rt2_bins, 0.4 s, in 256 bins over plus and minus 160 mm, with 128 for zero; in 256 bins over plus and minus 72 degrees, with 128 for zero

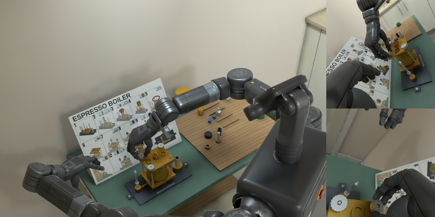R 541 -29 157, 2 2 -100, 73 69 3, 16, tips 14 31 124, 24 62 125, 6 63 125, -9 41 58, -21 40 52. L 596 195 208, -4 -28 -96, 10 95 -28, 96, tips 15 12 123, 21 -106 124, 4 -106 125, -13 -107 122, -28 -104 102. Base. Camera -147 727 1281, 45 -60 -66, -83 -56 -6

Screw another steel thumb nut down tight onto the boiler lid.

0 128 129 128 128 128 53 251 128 128 128 128 128 128 128 128 128 127 129 127 128 129 127 128 128 128 128 128 128 0 128 128 128 128 128 128 128 128 128 128 128 128 128 128 128 128 128 128
